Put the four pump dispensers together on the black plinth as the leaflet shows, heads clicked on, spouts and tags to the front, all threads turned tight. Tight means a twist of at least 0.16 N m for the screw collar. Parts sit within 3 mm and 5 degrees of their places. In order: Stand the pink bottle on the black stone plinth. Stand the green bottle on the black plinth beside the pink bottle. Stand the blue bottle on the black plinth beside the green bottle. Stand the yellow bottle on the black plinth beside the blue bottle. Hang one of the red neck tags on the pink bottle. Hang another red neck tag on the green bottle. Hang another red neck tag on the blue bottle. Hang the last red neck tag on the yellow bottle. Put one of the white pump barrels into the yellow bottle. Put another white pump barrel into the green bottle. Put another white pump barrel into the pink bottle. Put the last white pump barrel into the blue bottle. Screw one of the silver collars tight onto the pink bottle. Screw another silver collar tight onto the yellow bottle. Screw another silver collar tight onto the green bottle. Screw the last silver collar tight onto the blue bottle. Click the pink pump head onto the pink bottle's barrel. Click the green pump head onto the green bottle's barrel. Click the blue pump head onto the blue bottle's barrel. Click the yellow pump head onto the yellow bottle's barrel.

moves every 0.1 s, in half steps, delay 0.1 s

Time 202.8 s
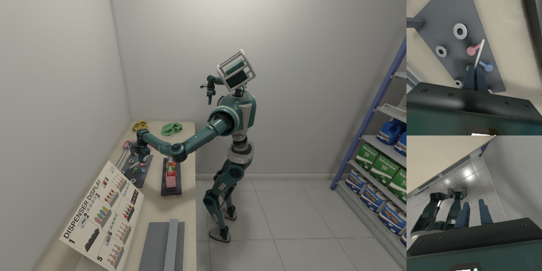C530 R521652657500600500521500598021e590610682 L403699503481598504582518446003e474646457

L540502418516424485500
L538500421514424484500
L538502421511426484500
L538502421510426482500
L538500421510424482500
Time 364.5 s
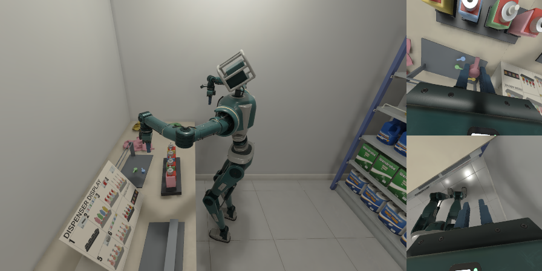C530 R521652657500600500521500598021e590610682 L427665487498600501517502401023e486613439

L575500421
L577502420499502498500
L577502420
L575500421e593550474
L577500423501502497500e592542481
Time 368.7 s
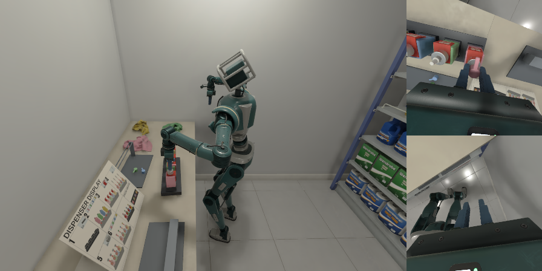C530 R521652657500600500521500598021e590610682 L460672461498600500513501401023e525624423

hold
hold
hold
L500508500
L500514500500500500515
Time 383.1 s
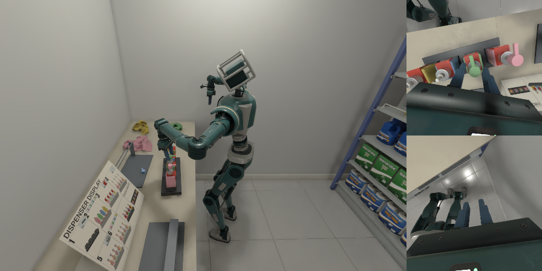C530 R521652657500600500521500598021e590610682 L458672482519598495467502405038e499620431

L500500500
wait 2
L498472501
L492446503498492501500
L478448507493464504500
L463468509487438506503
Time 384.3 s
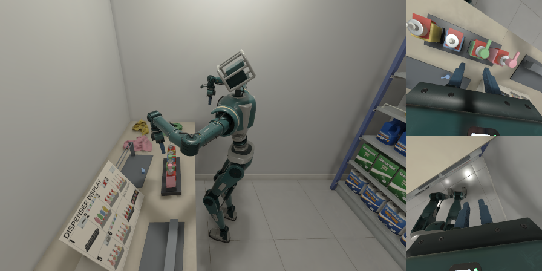C530 R521652657500600500521500598021e590610682 L446662486517598496534490406041e490618436

L464502511488422508500
L464502511489420509500
L464500511489420509500
L466500510488420508500
L466500510488420508500
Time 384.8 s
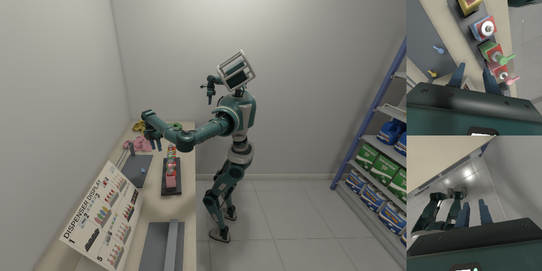C530 R521652657500600500521500598021e590610682 L437662489514599497588486454041e484617441

L468502509488420508500
L468504509491422508500
L468506509491422508500e483492518
L469508510491420508500
L470510509491420508500
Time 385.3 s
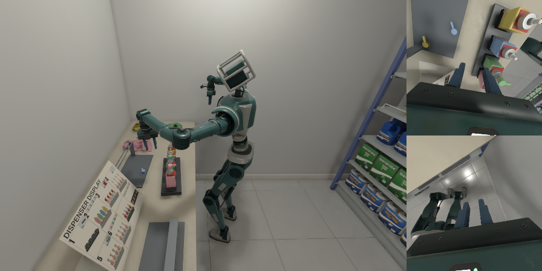C530 R521652657500600500521500598021e590610682 L428663491511599497596490526041e479616445

L472516508493420507500
L474518507493420507500
L475520506493420507500
L478522507493420507500
L480526506494422506500
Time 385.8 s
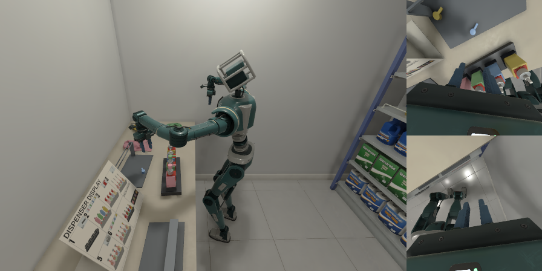C530 R521652657500600500521500598021e590610682 L420667493509600498554497584041e475616449

L482526505494422506500
L483528504494420506500e490498511
L484530505494420506500
L486530504495420508500
L489534502494420506500
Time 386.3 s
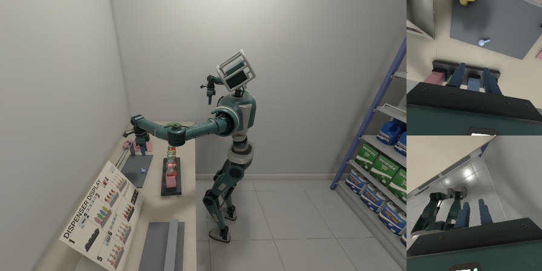C530 R521652657500600500521500598021e590610682 L416673494507600498491502600041e472617452

L490534504496420505500
L489534505496420505500
L488534503497420507500
L488536503497420507500
L489540502499420506500
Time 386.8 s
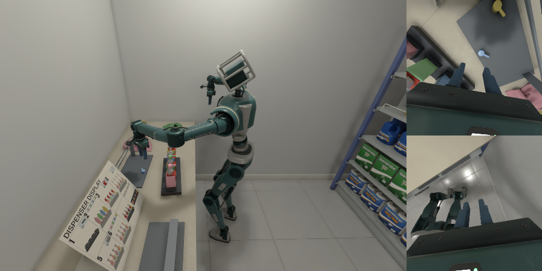C530 R521652657500600500521500598021e590610682 L412683496504600499422504562041e471620454

L489540505499420506500
L488542503498420504500
L489546505498420504500e491510515
Re498506501 L488550503499424506500e491510515
L492550503500446504500
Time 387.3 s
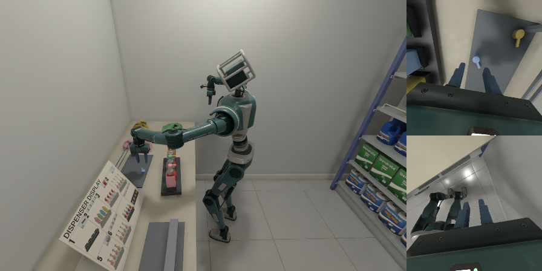C530 R521652657500600500521500598021e591609682 L409694497502600500400502493041e469624457

L497546502501470502500
L498526501
hold
L500500500
hold
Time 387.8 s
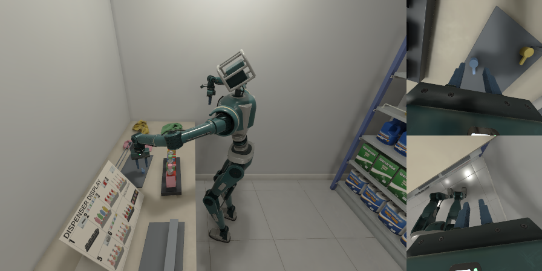C530 R521652657500600500521500598021e590611682 L408703497500600500406500466041e468627459

hold
L499516503501498502500
L499534506504498502500
L500546504504498502500
L500546500
L500538500
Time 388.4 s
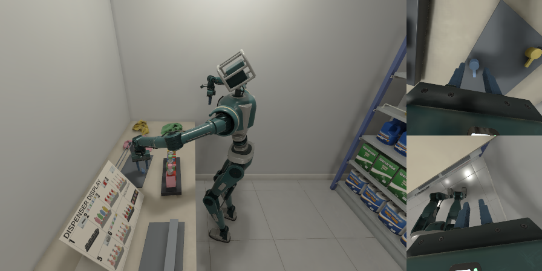C530 R521652657500600500521500598021e590611682 L408709498499600502406500465041e468629459

L500524500
L500512500
L500504500
hold
L500500500500500500473
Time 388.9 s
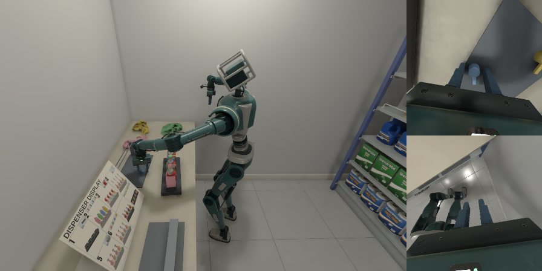C530 R521652657500600500521500598021e590611682 L408715497499600502406500465041e468632461

hold
hold
hold
hold
hold
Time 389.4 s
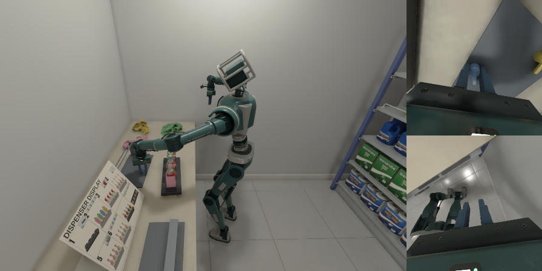C530 R521652657500600500521500598021e590611682 L408715497499600502406500465022e468632461

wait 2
L500474500500502500500
L503446501500508500500
L508420502500524500500
L517406501500544500500
L520398502499558498500
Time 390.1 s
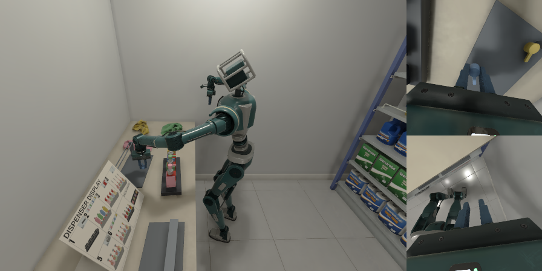C530 R521652657500600500521500598021e590611682 L409703498498600502403499477022e469628458

L521398503499566498500
L521402503499572498500
L523406502499574498500
L525408503499574498500e511466488
L532414506499574498500
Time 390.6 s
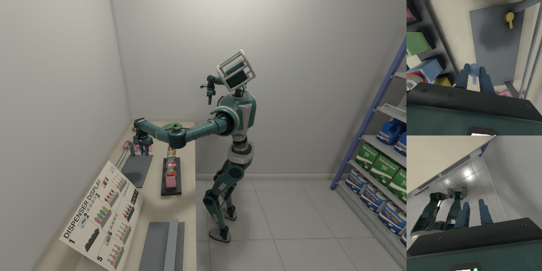C530 R521652657500600500521500598021e590611682 L415676498499600502408498539022e473620451

L548426508499574498500
L565442509499572498500
L579462509499572498500
L590480511499574498500
L598494513501572497500
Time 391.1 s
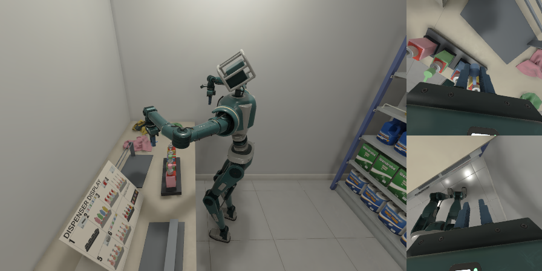C530 R521652657500600500521500598021e590611682 L431661500499600500453499588022e479615445

L603500513500568496500
L602508511500562496500
L590514511501552497500
L560528509501532497500
L527536504
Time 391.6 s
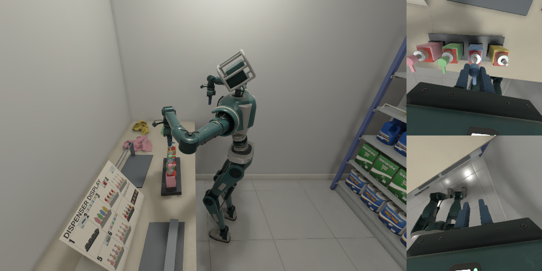C530 R521652657500600500521500598021e590611682 L455661503499600500504500600022e488617437

L506526501502502499500
hold
L500502500500500500500
hold
hold
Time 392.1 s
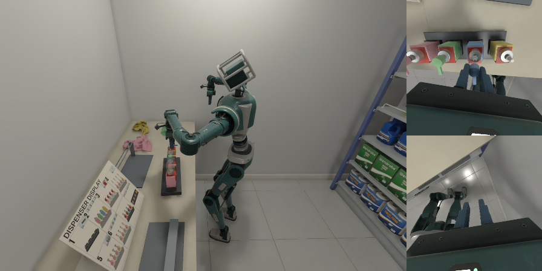C530 R521652657500600500521500598021e590611682 L458667504500600500509500600022e490618436

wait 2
L491504501501500502500
L483508499504500502500
L485508498
L490506499
L496504500501502502500
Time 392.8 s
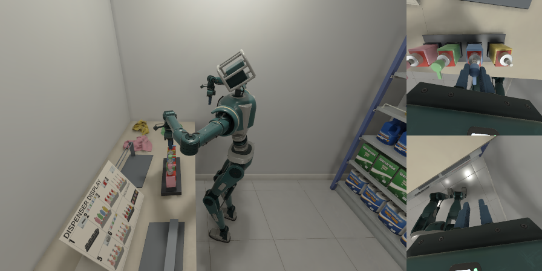C530 R521652657500600500521500598021e590611682 L455668503499600502509498600022e490618436

hold
L499506498
L500512500
L500516500
L500518500
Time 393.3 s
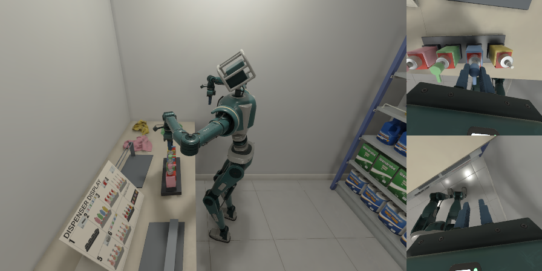C530 R521652657500600500521500598021e590611682 L455669503499600502510498599022e490618436

L500522500
L500524500
L502528499
L502526499
hold
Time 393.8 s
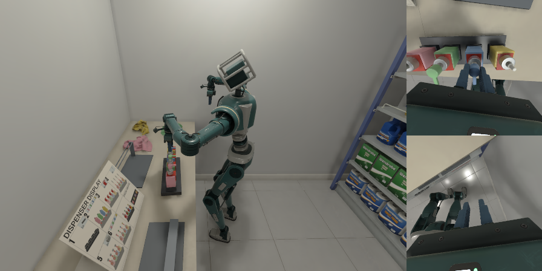C530 R521652657500600500521500598021e590610682 L455672504498600502510498599022e490619436

L502524499
hold
hold
hold
L502512499
L502502499
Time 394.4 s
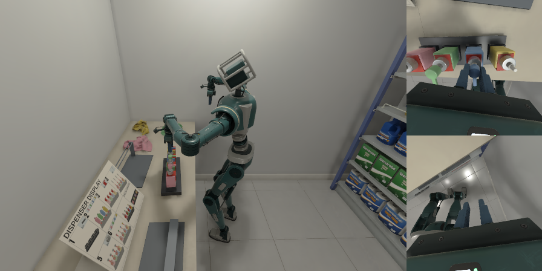C530 R521652657500600500521500598021e590611682 L455673504497600502510498599022e490619436

L500494500
L500488500
L500488500
hold
hold
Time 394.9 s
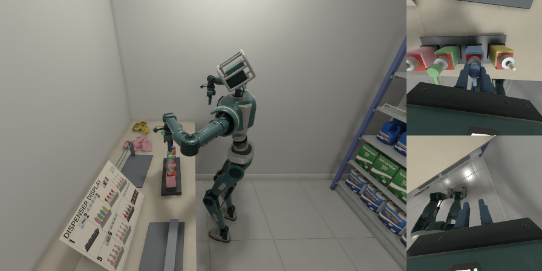C530 R521652657500600500521500598021e590611682 L455671503499600502510498599022e490619436

hold
L500506500
L500514500500500500515
hold
hold
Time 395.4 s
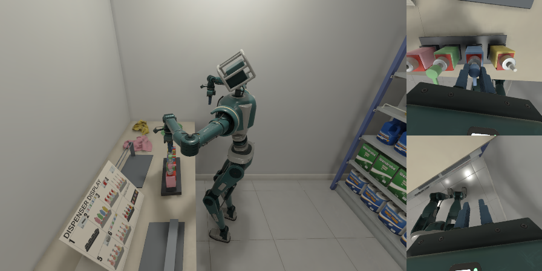C530 R521652657500600500521500598021e590611682 L455673503499600502510498599028e490619436

hold
hold
hold
L494476499
L483458492498498501500
L452484481498494508500
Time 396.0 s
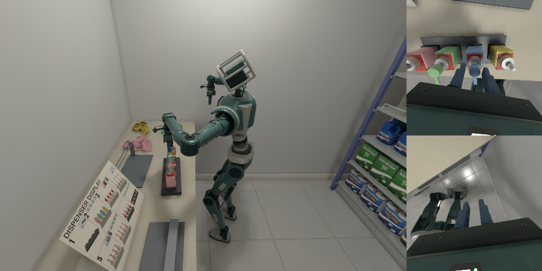C530 R521652657500600500521500598021e590611682 L454671503499600502510498599037e490619436

L421526470495488515526
L407554462494484520500e492502505
L406562460493482523500
L409564461494482528500
L409564461495480529500
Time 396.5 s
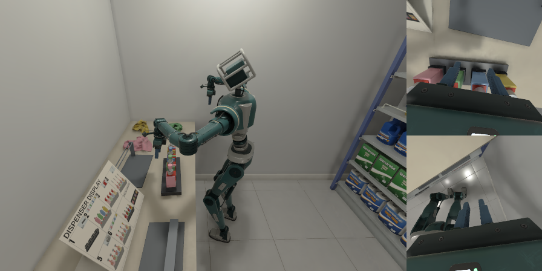C530 R521652657500600500521500598021e590610682 L433678494484599496497503600063e488619437

L407564462496480531500
L407564462496480531500
L408564464498482530500e473514522
L408562464498484530500e471516525
L409558465498486527500e469518529
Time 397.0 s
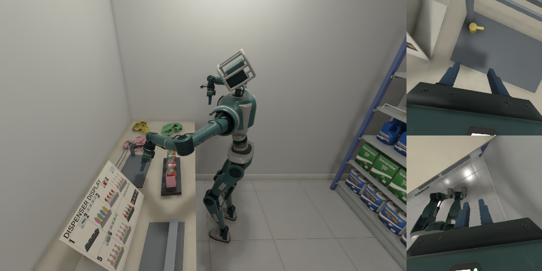C530 R521652657500600500521500598021e590610682 L409695484461591488478503598063e483623441

L416558468500488522500
L432546475501492516500
L452532483
L476516492
hold
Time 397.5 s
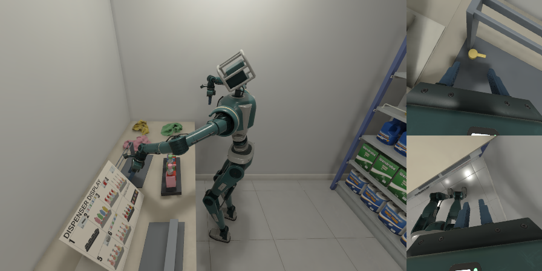C530 R521652657500600500521500598021e590611682 L391707477450585484470500595063e475628449

hold
hold
L498500501
hold
L500500500
hold
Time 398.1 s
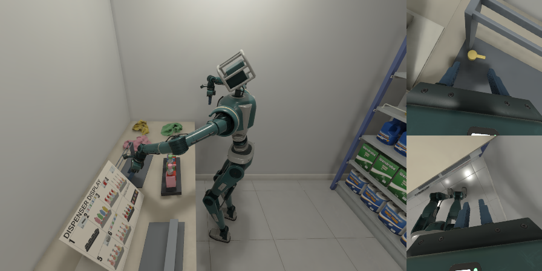C530 R521652657500600500521500598021e590611682 L391707478450585484470500596063e475628450

L497502499
L486510497503500501500
L472518494504500502500
L467524493504500502500
L464526492
L470520493
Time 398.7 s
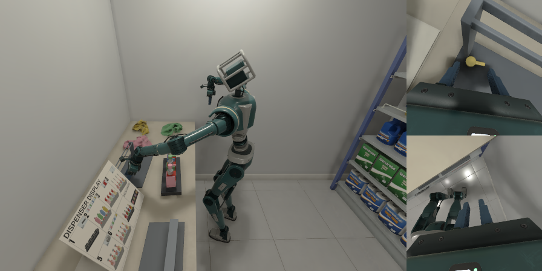C530 R521652657500600500521500598021e590611682 L385711476449585486470497595063e473630453

L480514494
hold
L497502499
hold
L500500500500500500473
hold
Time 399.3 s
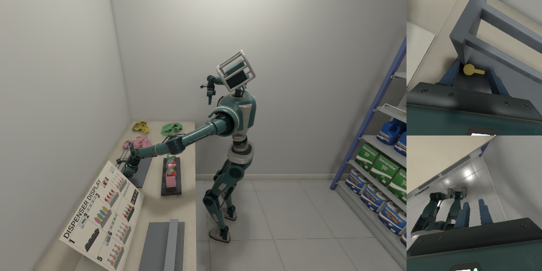C530 R521652657500600500521500598021e590611682 L381714475448585486470497595063e470633457

hold
hold
hold
hold
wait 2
L524490504
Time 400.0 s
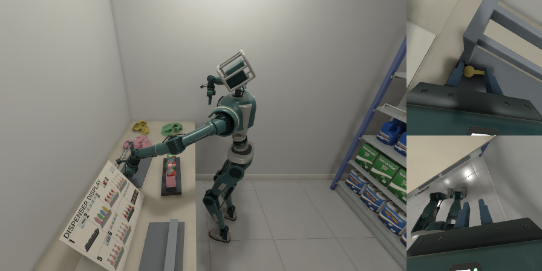C530 R521652657500600500521500598021e590611682 L381714475448585486470498595045e470633457

L550478504501506497500
L572474501498528489500
L583478507496552483500
L585490510497568481500
L579498512498574482500
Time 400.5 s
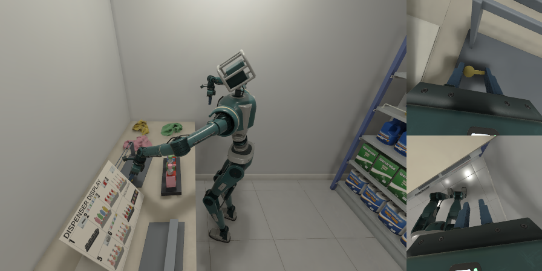C530 R521652657500600500521500598021e590611682 L395709477452587494489500599045e479628446

L573502510500578486500
L571502511502578489500
L570502513505578492500
L569502511508578497500
L570500510513578501500
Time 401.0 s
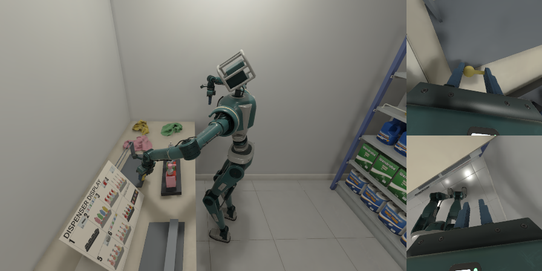C530 R521652657500600500521500598021e590611682 L414709480467592523555499583045e491625436

L569500504512576504500
L545506488514570508500
L515514471515564509500
L497524473513548509500
L497536488506524506500
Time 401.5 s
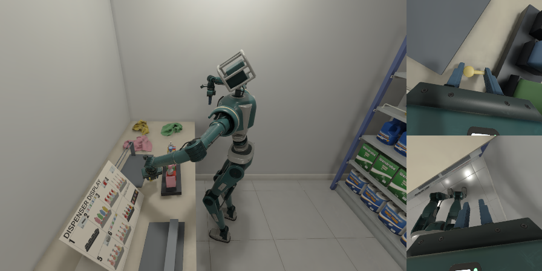C530 R521652657500600500521500598021e590611682 L427710478485587548594498533045e496624432

L501532497e480504510
L500516500
hold
hold
hold
L502502499500502500519
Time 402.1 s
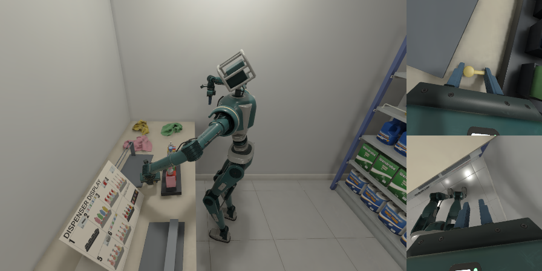C530 R521652657500600500521500598021e590611682 L426715476488585551597500523045e492626435

hold
L500502500
hold
hold
hold
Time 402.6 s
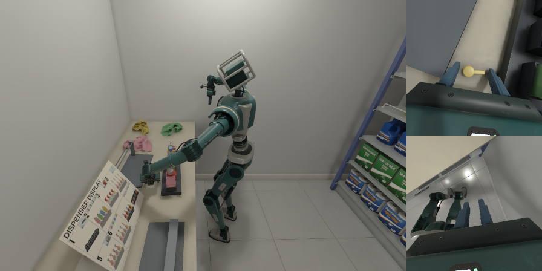C530 R521652657500600500521500598021e590611682 L426716476488585552598500522064e492626435

L501476494
L501456490498496497500
L499454487491478487500
L498466489483458473500
L497476492478446469500
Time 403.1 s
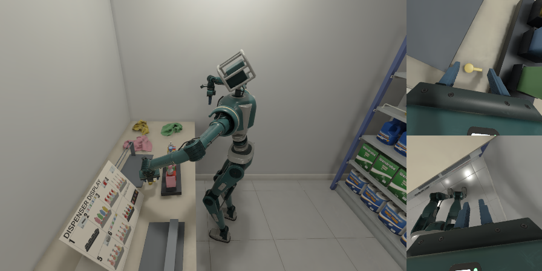C530 R521652657500600500521500598021e590611682 L427708474489588547594495532064e495624433

L497482495476442470478
L497484495473440472500
L493484497472438475500
L492486498473436479500
L493488500472436482500
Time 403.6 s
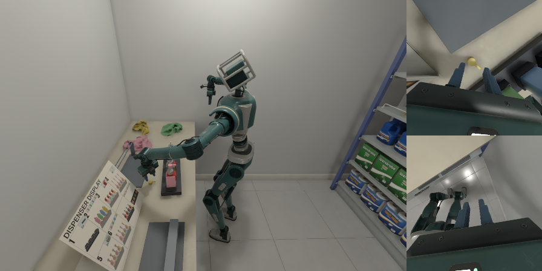C530 R521652657500600500521500598021e590611682 L426703473495597522561486578042e493623434

L491486501473434487500
L490490504472438489500
L493510504481458493500
L497526502492482498500
L500522500497494499500
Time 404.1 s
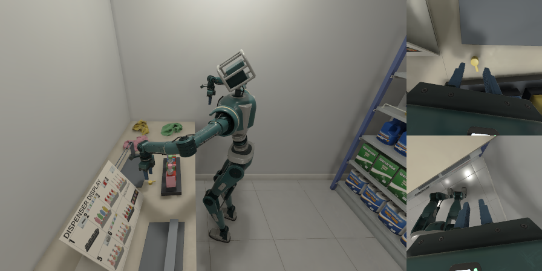C530 R521652657500600500521500598021e590611682 L424703474500600501517499599042e486623439

L500508500
hold
hold
hold
L504518502501502502500
L507536503504502502500
